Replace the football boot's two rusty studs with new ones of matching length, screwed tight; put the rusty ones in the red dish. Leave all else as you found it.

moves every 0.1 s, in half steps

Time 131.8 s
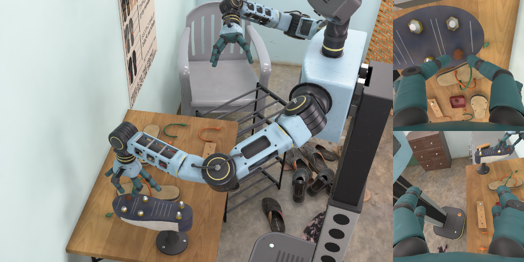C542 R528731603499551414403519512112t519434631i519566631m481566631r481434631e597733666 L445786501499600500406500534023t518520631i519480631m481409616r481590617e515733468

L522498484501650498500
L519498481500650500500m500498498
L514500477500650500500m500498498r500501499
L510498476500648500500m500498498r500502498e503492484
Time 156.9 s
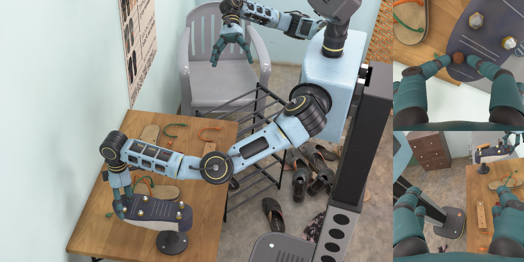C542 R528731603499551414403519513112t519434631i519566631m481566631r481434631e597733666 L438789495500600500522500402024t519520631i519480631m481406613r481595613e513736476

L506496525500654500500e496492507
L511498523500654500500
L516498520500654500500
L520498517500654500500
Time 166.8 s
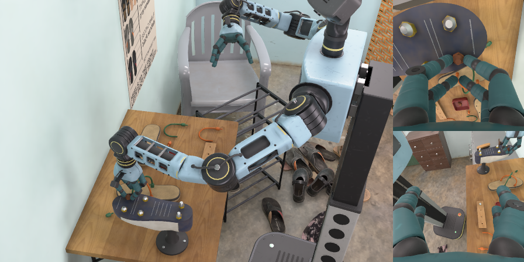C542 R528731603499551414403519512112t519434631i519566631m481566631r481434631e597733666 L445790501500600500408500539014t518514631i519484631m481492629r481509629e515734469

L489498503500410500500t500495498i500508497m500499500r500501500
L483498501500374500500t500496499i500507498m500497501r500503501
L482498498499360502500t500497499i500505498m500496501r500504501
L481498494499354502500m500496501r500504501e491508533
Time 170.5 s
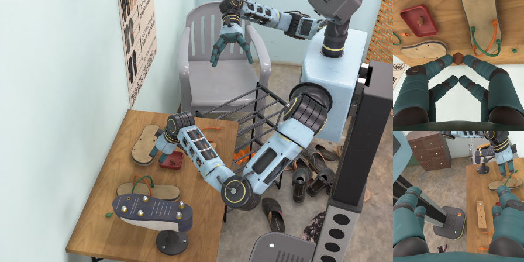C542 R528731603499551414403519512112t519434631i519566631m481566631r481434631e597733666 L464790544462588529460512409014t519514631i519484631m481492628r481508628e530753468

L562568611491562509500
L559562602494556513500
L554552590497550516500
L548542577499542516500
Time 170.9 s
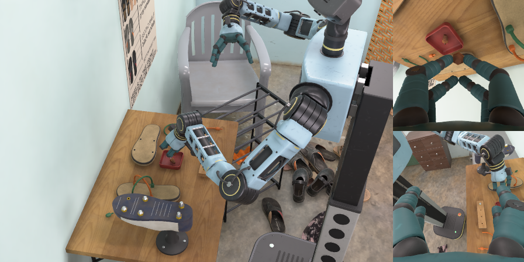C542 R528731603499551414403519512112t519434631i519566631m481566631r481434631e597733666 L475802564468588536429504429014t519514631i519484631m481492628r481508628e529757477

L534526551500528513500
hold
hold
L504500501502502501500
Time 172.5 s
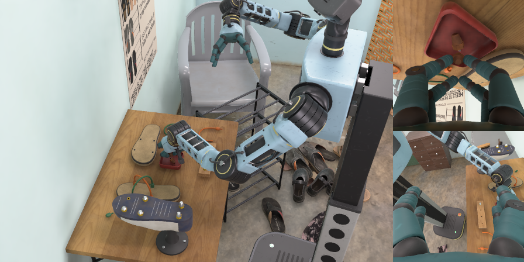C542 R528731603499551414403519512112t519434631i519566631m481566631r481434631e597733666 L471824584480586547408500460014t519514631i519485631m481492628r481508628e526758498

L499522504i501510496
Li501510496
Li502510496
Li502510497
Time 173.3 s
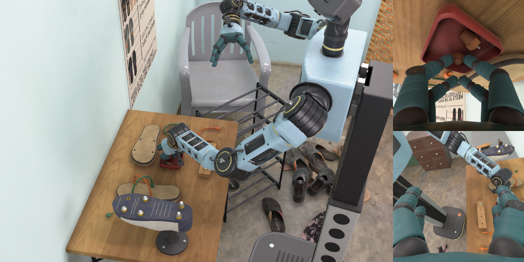C542 R528731603499551414403519512112t519434631i519566631m481566631r481434631e597733666 L470827585479586547408500460014t519514631i519485631m481492628r481508628e526758500

L501498498i502510496
Li502510496
L501498498500502500500i502510496
Li502510496
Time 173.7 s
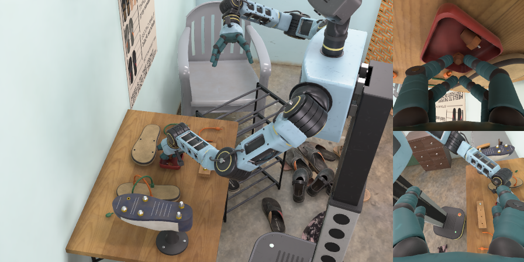C542 R528731603499551414403519512112t519434631i519566631m481566631r481434631e597733666 L470827585479586547408500460014t519514631i519485631m481492628r481508628e526758500

Li502510496
Li502510496
Li502510496
Lt500497499i501505498
Lt500501500i500500501
Lt500502500i500498500m500498500r500502500
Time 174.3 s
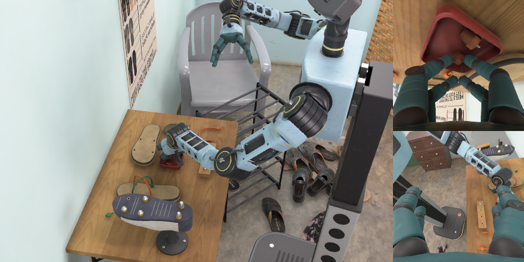C542 R528731603499551414403519512112t519434631i519566631m481566631r481434631e597733666 L470827585480586547408500461015t519515631i519484631m481492628r481508628e526758500

L501498496t500504500i500496500m500495500r500505500
hold
Lt500503500m500496501r500504501
Li500499500m500495502r500505502
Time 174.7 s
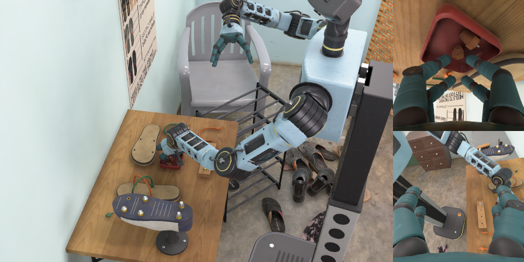C542 R528731603499551414403519512112t519434631i519566631m481566631r481434631e597733666 L470827584480586547408500461022t519519631i519481631m481488628r481513628e526758500

L503498499m500494502r500505502
L503490497m500494502r500505502
L504476493r500504501
L518466485496498501500m500497501
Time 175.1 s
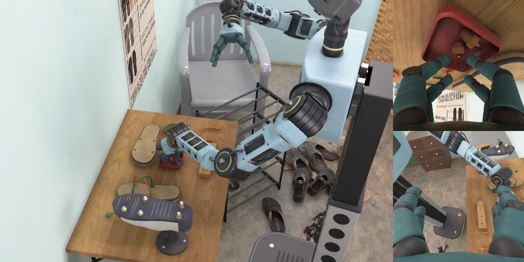C542 R528731603499551414403519512112t519434631i519566631m481566631r481434631e597733666 L470826584480586547408500461023t519520631i519480631m481482630r481517631e526758499

L539464477485498499500
L567464470478498497500
L592464463472498495500r500501500
L607468456468498489500
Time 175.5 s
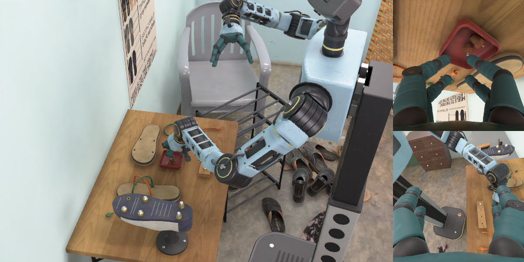C542 R528731603499551414403519512112t519434631i519566631m481566631r481434631e597733666 L479820580480590539408497460023t519520631i519480631m481481631r481519631e527758492

L615474452463498484500
L608484454461498479500
L595494460458500475500
L576504468458500475500
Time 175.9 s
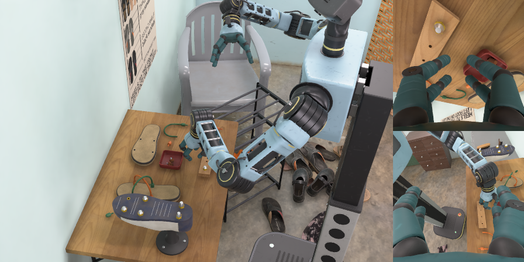C542 R528731603499551414403519512112t519434631i519566631m481566631r481434631e597733666 L496817572488597520409497460023t519520631i519480631m481481631r481519631e528759489

L556510477460500476500
L537512485468500481500
hold
hold
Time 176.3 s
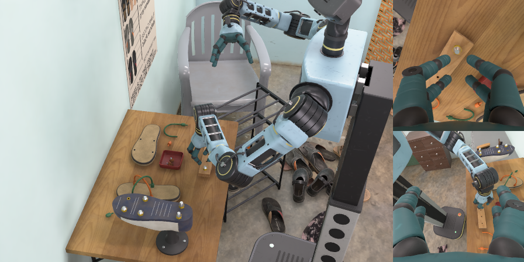C542 R528731603499551414403519512112t519434631i519566631m481566631r481434631e597733666 L503819569498600503408500460023t519520631i519480631m481481631r481520631e527759495

hold
hold
hold
L497510497500470500500
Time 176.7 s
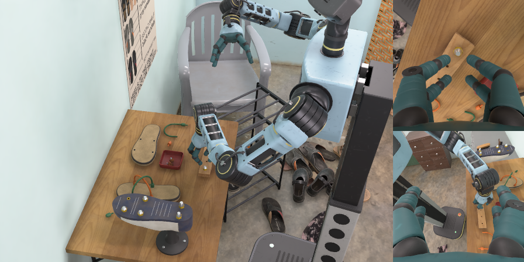C542 R528731603499551414403519512112t519434631i519566631m481566631r481434631e597733666 L504819569500600500408500460023t519520631i519480631m481481631r481520631e527759496

L494520494500442500500
L492528491500424500500
L495532490500424500500
L496534492500446500500
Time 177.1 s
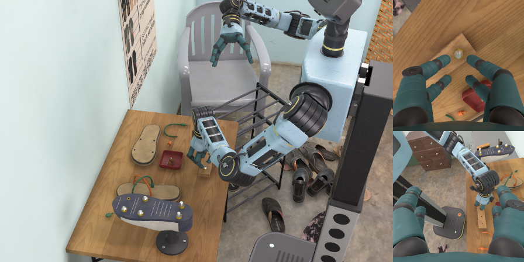C542 R528731603499551414403519512112t519434631i519566631m481566631r481434631e597733666 L502823568500600500427500431023t519520631i519480631m481481631r481520631e530761497

L499532496500468500500
L499524496
hold
hold
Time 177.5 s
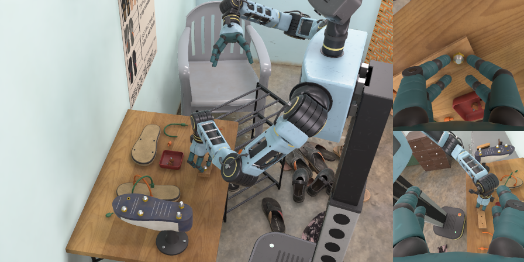C542 R528731603499551414403519512112t519434631i519566631m481566631r481434631e597733666 L502827568501600500438500422023t519520631i519480631m481481631r481520631e531762498

hold
hold
Lt500495500i500505500m500505500r500496500
hold
L503502499r500496500
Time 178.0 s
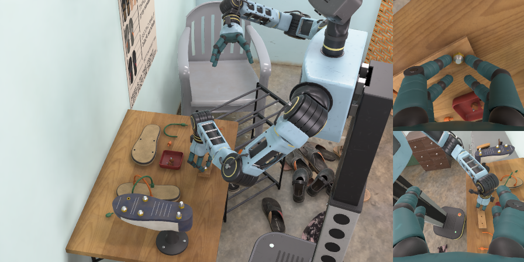C542 R528731603499551414403519512112t519434631i519566631m481566631r481434631e597733666 L502827568500600500438500422019t519517631i519482631m481483631r481517631e531762498

Lt500498499i500504499m500503499r500497499
Lt500498499i500504499m500502499r500497499
L501498498t500497499i500504499m500503499
L501492498
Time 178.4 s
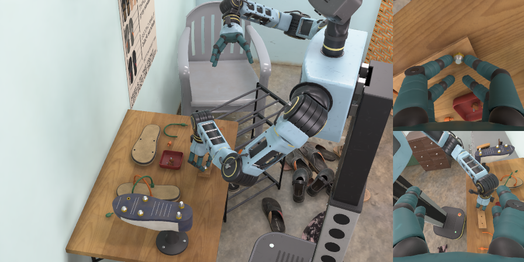C542 R528731603499551414403519512112t519434631i519566631m481566631r481434631e597733666 L502827568501600500438500422015t519515631i519484631m481487630r481514630e531762498

L501484498
L501480496
L499484489
L499492483
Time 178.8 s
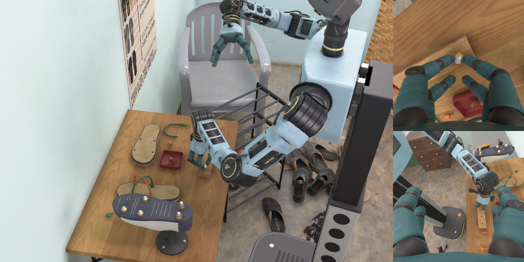C542 R528731603499551414403519512112t519434631i519566631m481566631r481434631e597733666 L502825568500600500438500422015t519515631i519484631m481488630r481514630e531762497

L499500483
L499508489
L500510494
L501510496
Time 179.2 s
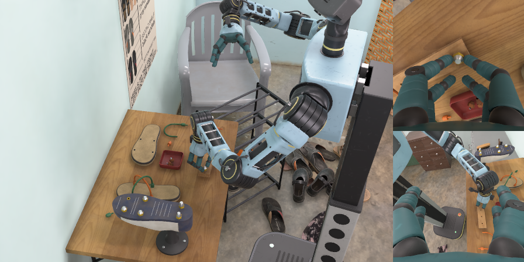C542 R528731603499551414403519512112t519434631i519566631m481566631r481434631e597733666 L502826566500600500438500422015t519515631i519484631m481488630r481514630e531762496

hold
hold
hold
hold
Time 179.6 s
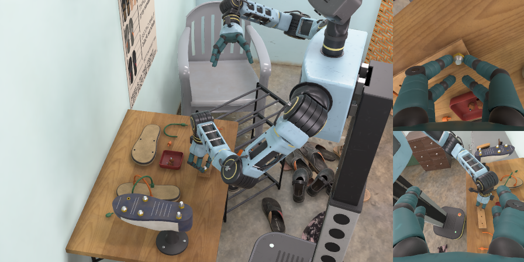C542 R528731603499551414403519512112t519434631i519566631m481566631r481434631e597733666 L502826566500600500438500422014t519514631i519485631m481488630r481514630e531762496

hold
L501492498
L501482498i500503499r500499500
L501468498
L499456496503498503500
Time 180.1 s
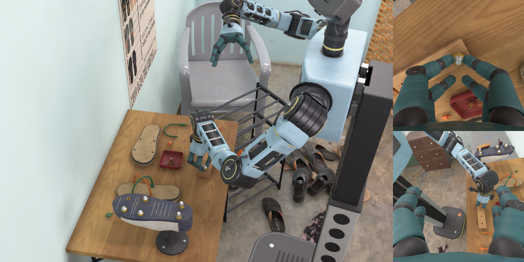C542 R528731603499551414403519512112t519434631i519566631m481566631r481434631e597733666 L502824566500600500438500422013t519514631i519485631m481488630r481513630e531762495

L484452478514492509500
L468452456524482516500
L446444427534470524500
L432432408539460530500
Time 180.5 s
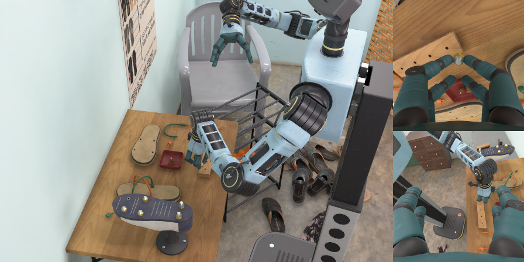C542 R528731603499551414403519512112t519434631i519566631m481566631r481434631e597733666 L498817562495600508442503418015t519515631i519484631m481488630r481513630e532761484

L422420398538454532500
L421414396535452528500
L420412400530452525500
L419410401525452519500
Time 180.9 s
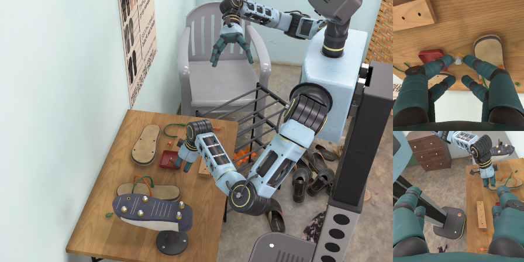C542 R528731603499551414403519512112t519434631i519566631m481566631r481434631e597733666 L484803545473593525466515407015t519515631i519484631m481488630r481513630e536756464

L419412401518452515500
L419412401514452509500e497456446
L417416401508452501500e487458464
L415420402504452493500e475462481
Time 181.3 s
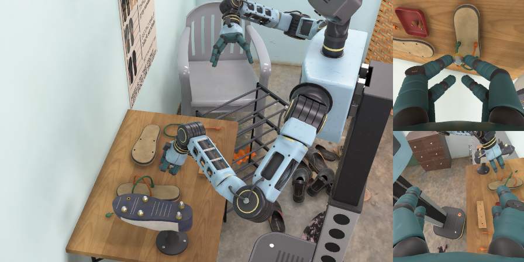C542 R528731603499551414403519512112t519434631i519566631m481566631r481434631e597733666 L471789529461589524490522403015t519515631i519484631m481488630r481513630e537749454

L411428401501452484500
L408434398497452476500
L406448397494452468500
L406462397492452461500
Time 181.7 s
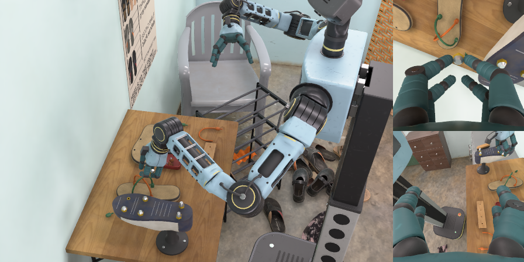C542 R528731603499551414403519513112t519434631i519566631m481566631r481434631e597733666 L457780515465592515515522404015t519515631i519484631m481488630r481513630e530744456

L412482403489456456500
L421498415490460454500
L438512433489468456500
L456516449489476463500
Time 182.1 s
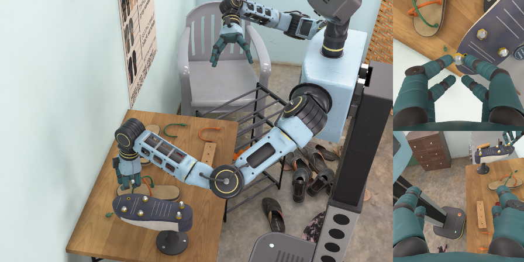C542 R528731603499551414403519513112t519434631i519566631m481566631r481434631e597733666 L442778498489599504544509411015t519515631i519484631m481488630r481513630e518738467

L476512471491486476500
hold
L499500496
hold
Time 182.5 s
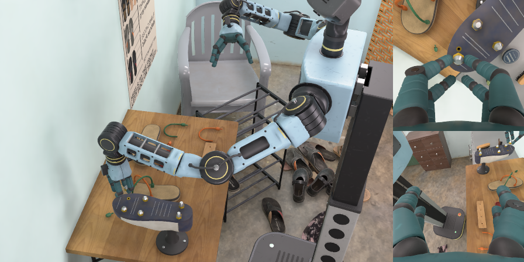C542 R528731603499551414403519513112t519434631i519566631m481566631r481434631e597733666 L439780494500600501550501413015t519515631i519484631m481488630r481513630e513734473

hold
hold
L503520499
L504538499
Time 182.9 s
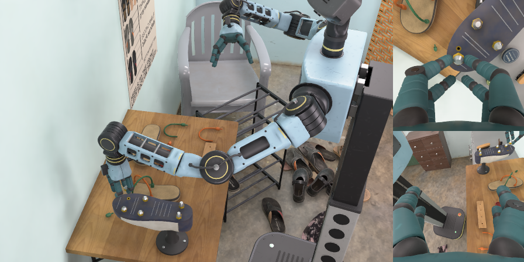C542 R528731603499551414403519512112t519434631i519566631m481566631r481434631e597733666 L439780494500600500550500413015t519515631i519484631m481488630r481513630e513734474

L504548499
L504548499
L504538499
L504528501
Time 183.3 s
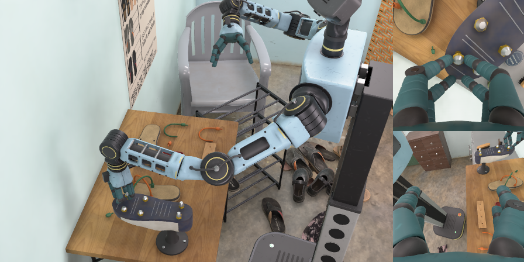C542 R528731603499551414403519512112t519434631i519566631m481566631r481434631e597733666 L439788494500600500550500413015t519515631i519484631m481488630r481513630e513736474

L504516501
L503508499
L503502499
hold
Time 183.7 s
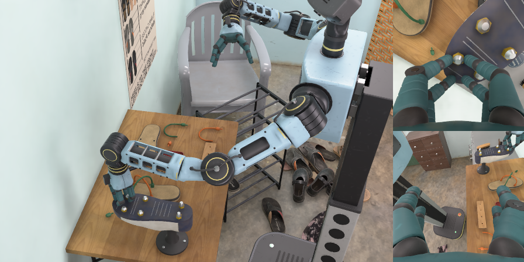C542 R528731603499551414403519512112t519434631i519566631m481566631r481434631e597733666 L439790494500600500550500413015t519515631i519484631m481488630r481513630e514737475

hold
L500500506500546500500t500495499i500508497m500504499r500496499
L497500514500594500500i500509497m500505499r500495499
L497498520500632500500m500505498
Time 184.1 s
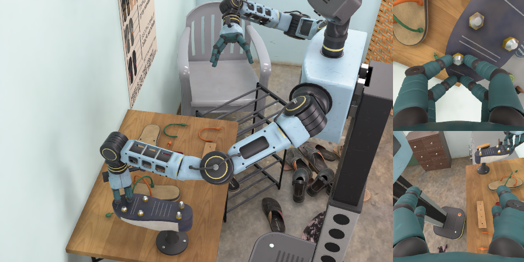C542 R528731603499551414403519512112t519434631i519566631m481566631r481434631e597733666 L438790495500600500523500403014t519514631i519484631m481491629r481510629e513736475

L501498523500646500500i500509497
L507496523499650502500t500496499i500507498m500499500r500501500
L512496521499652502500t500497499i500506498m500497501r500503501
L517498518500652500500t500498499i500504499m500496502r500504501
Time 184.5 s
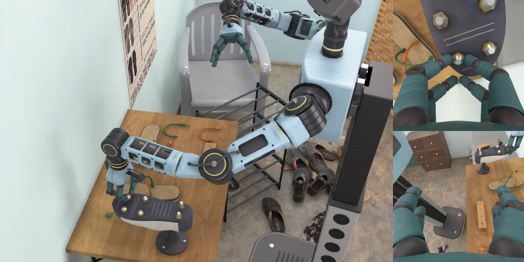C542 R528731603499551414403519512112t519434631i519566631m481566631r481434631e597733666 L439790499499600500443500418015t519515631i519484631m481491629r481510629e512735475

L520498515500652500500m500496501r500504501
L523498512500652500500t500499499i500504499m500497501e504500487
L527498507500652500500e506502483
L527498503500652500500t500496499i500508497m500502499r500498499
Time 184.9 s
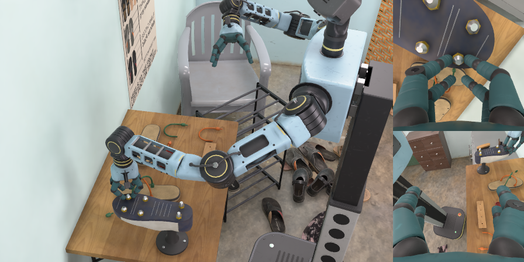C542 R528731603499551414403519512112t519434631i519566631m481566631r481434631e597733666 L442790501499600500401499488016t519515631i519484631m481488630r481513630e514734472

L526498498500646500500t499494498i500509496m500505498r500495498
L520498496500606500500
L513498498500560500500i500509497
hold
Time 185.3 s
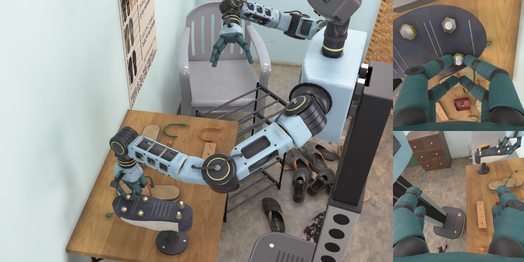C542 R528731603499551414403519512112t519434631i519566631m481566631r481434631e597733666 L445790501499600500409499541014t518515631i519485631m481492628r481508628e515734468

hold
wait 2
Lt500502499i500498499m500496501r500504501
hold
Lt500502499
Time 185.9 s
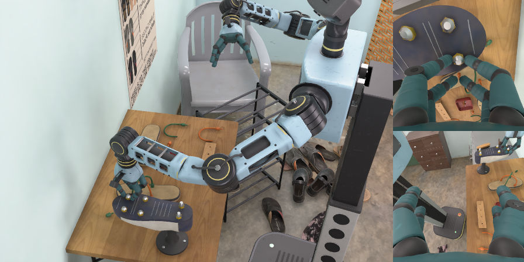C542 R528731603499551414403519512112t519434631i519566631m481566631r481434631e597733666 L445790501499600500410499544016t518516630i519484631m481491628r481509628e515734468

Lt500503500i500498500m500496501r500504501
L503498499i500497500m500496501r500504501
Lt500502501i500497501m500496501r500504501
Li500498501m500496501r500504501
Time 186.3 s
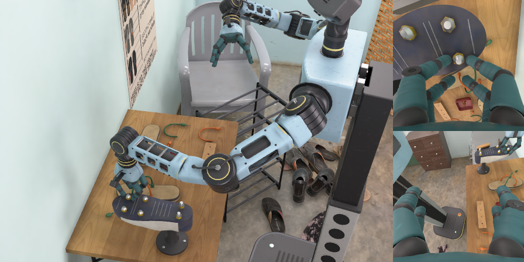C542 R528731603499551414403519512112t519434631i519566631m481566631r481434631e597733666 L445790501499600500410499544022t518519630i519481630m481487630r481514630e515734468

Lm500496501r500504501
Lm500496501r500504501
Lm500496501r500504501
Lm500496501r500504501
Lm500496501r500504501
Lm500496501r500504501
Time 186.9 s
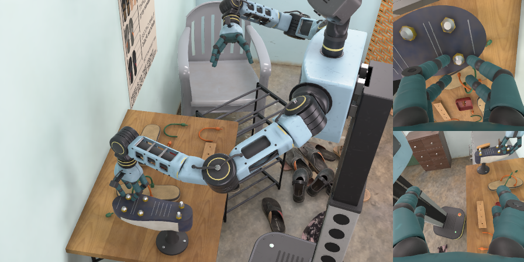C542 R528731603499551414403519512112t519434631i519566631m481566631r481434631e597733666 L445790501499600500410499544024t518519631i519480631m481480631r481521631e515734468

Lm500496501r500504501
Lm500496501r500504501
Lm500496501r500504501
L504498501m500496501r500504501
Lm500496501r500504501
Lm500496500r500504500
Lm500496500r500504500
